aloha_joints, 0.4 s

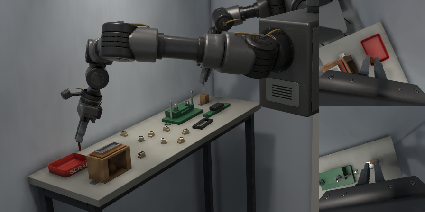R joints 99 16 -111 69 -59 -2 -43, 717 -167 108, 38 6 -92, 15 -99 0, 14. L joints 112 56 -127 89 -73 -10 5, 547 572 111, 17 34 -92, 90 -44 0, 14. Torso joints 740. Camera -863 1384 712, 74 -60 -31, -65 -76 -7
[1.954, 0.971, -2.224, 1.551, -1.281, -0.171, 0.092, 0.13, 1.725, 0.283, -1.941, 1.205, -1.037, -0.028, -0.759, 0.13, 0.740]

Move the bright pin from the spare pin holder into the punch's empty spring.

[1.953, 0.971, -2.224, 1.549, -1.280, -0.170, 0.090, 0.00, 1.808, 0.197, -1.882, 1.261, -1.124, 0.015, -0.727, 0.00, 0.740]
